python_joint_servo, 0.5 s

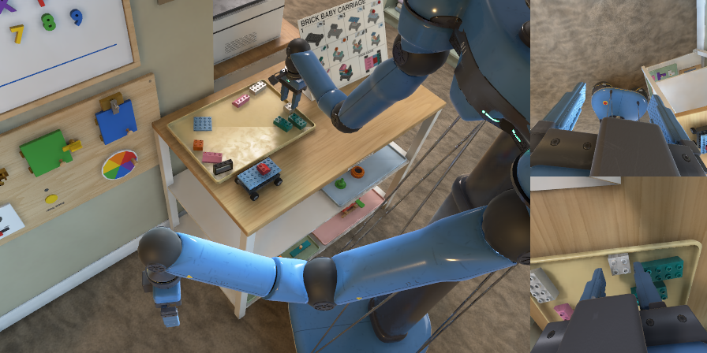R joints 74 17 79 0 -97 72, 205 -661 51, 0 0 -100, -56 83 0, 44. L joints -11 40 75 0 -115 11, 635 110 231, 0 0 -100, 0 -100 0, 94. Torso joints 706. Base. Camera 568 489 1155, -16 -59 -79, -98 15 8
right.servo_j([1.299, 0.300, 1.386, 0.004, -1.686, 1.249])
right.gripper.move(0.044)
left.servo_j([-0.187, 0.696, 1.305, 0.000, -2.002, 0.187])
left.gripper.move(0.094)
torso.move(0.706)
base.move(0.000, 0.000, 0.000)

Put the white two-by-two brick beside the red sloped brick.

right.servo_j([1.297, 0.302, 1.296, 0.002, -1.598, 1.250])
right.gripper.move(0.004)
